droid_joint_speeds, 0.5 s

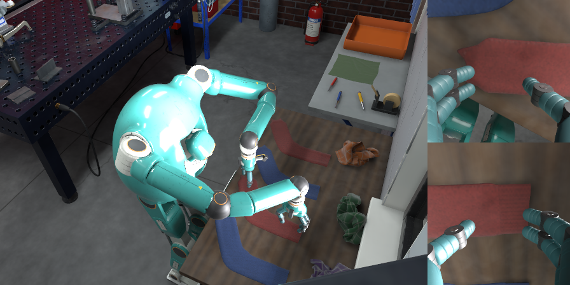R joints 80 22 -71 58 77 -82 55, 543 -36 830, 1 0 -100, 100 -5 1, 56, tips 0 -37 145, 12 36 146, -12 36 146. L joints 63 48 -71 127 -114 90 30, 300 114 830, 0 1 -100, 51 -86 -1, 56, tips 0 37 145, 12 -36 146, -12 -36 146. Torso joints 487. Base. Camera 659 -871 2078, -33 63 -70, 90 42 -4

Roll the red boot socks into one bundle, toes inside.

[-0.06, -0.05, -0.02, -0.08, -0.05, 0.07, -0.03, 0.56, 0.000, 0.000, 0.000, 0.000, 0.000, 0.000, 0.000, 0.000, 0.000, -0.07, -0.05, -0.07, -0.10, -0.11, -0.07, -0.04, 0.55, 0.000, 0.000, 0.000, 0.000, 0.000, 0.000, 0.000, 0.000, 0.000, 0.000, 0.000, 0.000, 0.000]
